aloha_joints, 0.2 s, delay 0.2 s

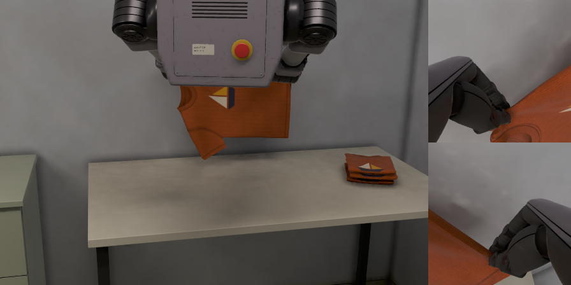R joints 57 -9 51 -11 -61 7, 783 -179 377, 17 0 -99, 99 -1 17, 0, tips 14 37 125, 21 49 125, 5 51 126, -11 47 122, -28 48 109. L joints 57 -10 50 -11 -61 7, 784 172 377, 17 1 -99, -99 0 -17, 0, tips 15 -37 125, 21 -51 126, 5 -51 126, -11 -47 122, -28 -49 110. Torso joints 618. Base. Camera -1342 -96 730, 96 8 -28, 9 -100 1
[1.000, -0.176, 0.868, -0.200, -1.063, 0.125, 0.00, 0.015, -0.037, 0.125, 0.021, -0.051, 0.126, 0.005, -0.051, 0.126, -0.011, -0.047, 0.122, -0.028, -0.049, 0.110, 0.990, -0.165, 0.888, -0.192, -1.071, 0.125, 0.00, 0.014, 0.037, 0.125, 0.021, 0.049, 0.125, 0.005, 0.051, 0.126, -0.011, 0.047, 0.122, -0.028, 0.048, 0.109, 0.618, 0.000, 0.000, 0.000]

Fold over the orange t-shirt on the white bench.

[1.033, -0.175, 0.798, -0.203, -1.025, 0.138, 0.00, 0.019, -0.071, 0.109, 0.019, -0.031, 0.116, 0.005, -0.041, 0.121, -0.010, -0.048, 0.122, -0.029, -0.049, 0.110, 1.018, -0.157, 0.833, -0.185, -1.041, 0.129, 0.00, 0.020, 0.070, 0.109, 0.019, 0.031, 0.116, 0.005, 0.040, 0.121, -0.010, 0.048, 0.122, -0.028, 0.049, 0.109, 0.618, -0.007, 0.000, 0.003]
